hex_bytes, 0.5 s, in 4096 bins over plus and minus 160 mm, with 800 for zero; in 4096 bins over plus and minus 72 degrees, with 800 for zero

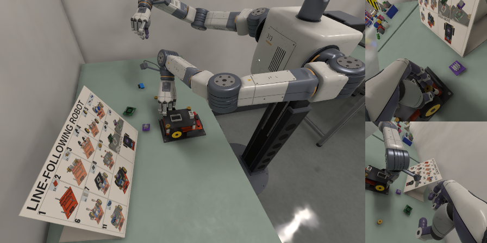R -163 370 856, -4 94 -34, -12 -34 -93, 27, tips 17 18 106, 16 76 107, 6 44 74, -10 40 66, -22 39 59. L -62 571 595, 0 100 0, 2 0 100, 12, tips 15 -32 124, 24 -58 125, 7 -60 125, -10 -40 63, -21 -39 57. Base. Camera 657, 3 73 68, 100 -4 0

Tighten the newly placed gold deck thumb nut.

800800800800800800B7980080080080080080080080080080080080080080080080C8038047F57F9ED0FFF7FC7AB7E77F28237F77F881D7F48028027C37FE80A7DD800800800
